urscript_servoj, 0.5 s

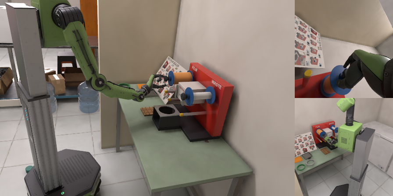R joints 9 18 59 47 -34, 614 -321 245, 92 -40 0, 29 67 68, 28, tips 17 17 124, 15 78 125, 6 43 74, -10 40 66. Torso joints 822. Base. Camera -343 -1272 775, 59 68 -44, 78 -62 8
servoj([0.1539, 0.3100, 1.0379, 0.8176, -0.5881])
rq_move(180)
set_thumb([0.017, 0.017, 0.124])
set_index([0.015, 0.078, 0.125])
set_middle([0.006, 0.043, 0.074])
set_ring([-0.010, 0.040, 0.066])
set_torso([0.822])
set_base([0.000, 0.000, 0.0000])

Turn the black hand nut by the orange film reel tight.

servoj([0.0932, 0.4057, 1.2101, 0.7158, -0.5081])
rq_move(178)
set_thumb([0.015, 0.016, 0.124])
set_index([0.015, 0.075, 0.124])
set_middle([0.007, 0.043, 0.074])
set_base([0.000, 0.000, -0.0006])
